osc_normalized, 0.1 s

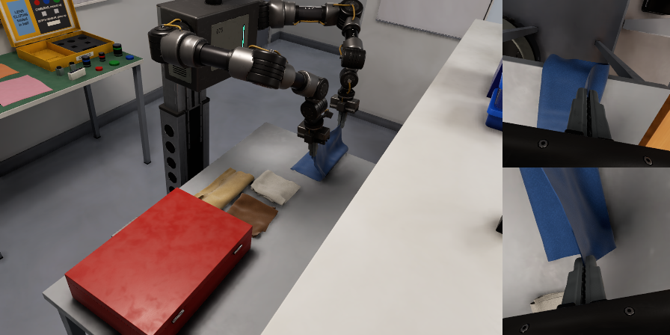R 532 33 114, 7 18 -98, 100 4 8, 2. L 518 302 114, 9 -5 -99, 99 6 9, 2. Base. Camera 1027 -1113 941, -45 66 -60, 80 60 7

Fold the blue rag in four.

[-0.034, -0.002, -0.038, 0.000, -0.018, 0.003, 0.99, -0.034, -0.002, -0.041, -0.003, -0.019, 0.001, 0.96, 0.000, 0.000, 0.000]
